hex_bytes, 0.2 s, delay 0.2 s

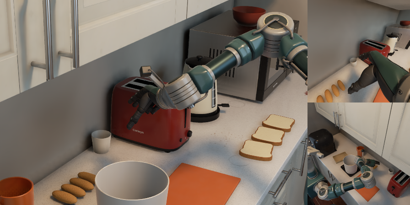R -40 593 1314, -62 77 16, 4 -17 98, 96, tips 15 -12 123, 23 106 124, 6 106 125, -10 40 66, -21 39 60. Camera 830, 1 39 92, 100 -4 0

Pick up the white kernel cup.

77A98F9B6776892913000800800800800800800800800800800800800800800800
